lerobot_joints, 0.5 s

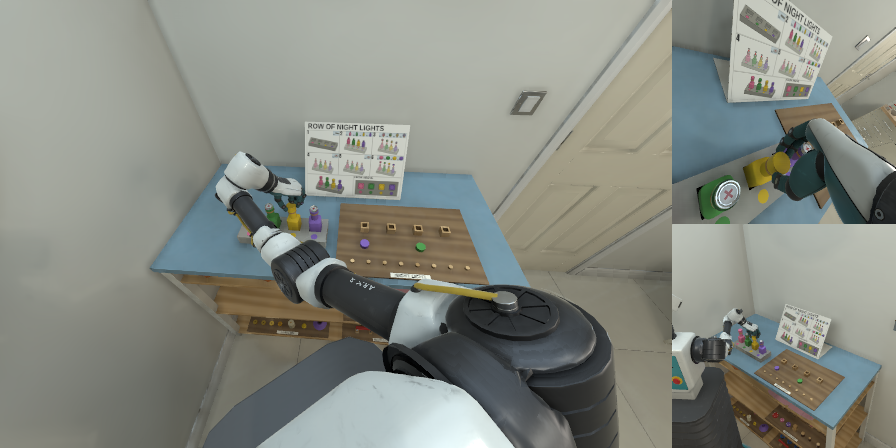R joints 51 -14 47 -46 -100 90, 603 -198 147, 1 0 -100, 6 -100 0, 25, tips 13 26 124, 24 67 125, 6 66 125, -11 43 56, -22 42 51. Torso joints 440. Base. Head -32 49. Camera 59 -42 680, 56 -34 -76, -52 -85 0
{"j1.pos": 50.5, "j2.pos": -14.1, "j3.pos": 47.1, "j4.pos": -46.5, "j5.pos": -100.0, "j6.pos": 90.3, "grip.pos": 26, "thumb_x.pos": 13.2, "thumb_y.pos": 26.2, "thumb_z.pos": 123.9, "index_x.pos": 23.9, "index_y.pos": 66.8, "index_z.pos": 125.3, "middle_x.pos": 5.9, "middle_y.pos": 66.2, "middle_z.pos": 124.7, "ring_x.pos": -10.6, "ring_y.pos": 43.0, "ring_z.pos": 56.1, "little_x.pos": -22.1, "little_y.pos": 41.7, "little_z.pos": 51.2, "t1.pos": 439.8, "forward.pos": 0.0, "left.pos": 0.0, "turn_left.pos": 0.0, "pan.pos": -31.5, "tilt.pos": 48.9}

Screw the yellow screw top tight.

{"j1.pos": 57.2, "j2.pos": -13.4, "j3.pos": 34.1, "j4.pos": -42.9, "j5.pos": -103.1, "j6.pos": 104.2, "grip.pos": 10, "thumb_x.pos": 18.9, "thumb_y.pos": 44.4, "thumb_z.pos": 118.8, "index_x.pos": 22.2, "index_y.pos": 58.0, "index_z.pos": 123.0, "middle_x.pos": 5.8, "middle_y.pos": 58.4, "middle_z.pos": 121.7, "ring_x.pos": -10.8, "ring_y.pos": 43.3, "ring_z.pos": 56.0, "little_x.pos": -21.4, "little_y.pos": 40.9, "little_z.pos": 51.5, "t1.pos": 439.7, "forward.pos": 0.0, "left.pos": 0.0, "turn_left.pos": 0.0, "pan.pos": -31.5, "tilt.pos": 48.9}
